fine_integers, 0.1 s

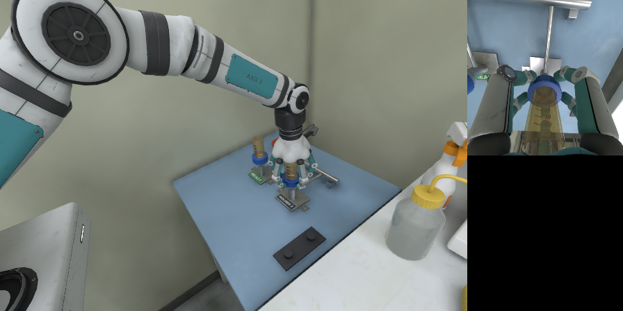R 703 83 93, 0 0 -100, -71 -70 1, 57, tips 0 -37 146, 35 -11 146, 21 29 147, -21 30 146, -35 -11 146. Base. Camera 385 -306 538, 30 78 -56, 87 -46 -17
70297,8350,9343,28944,-12110,-57,5723,0,-3694,14637,3466,-1117,14637,2084,2929,14671,-2145,3010,14639,-3517,-1133,14615,0,0,0

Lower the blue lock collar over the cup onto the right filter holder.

70248,8386,9371,30897,-5356,-54,6380,0,-3984,14632,3761,-1279,14631,2289,3171,14669,-2310,3223,14638,-3828,-1226,14612,-2,-1,1
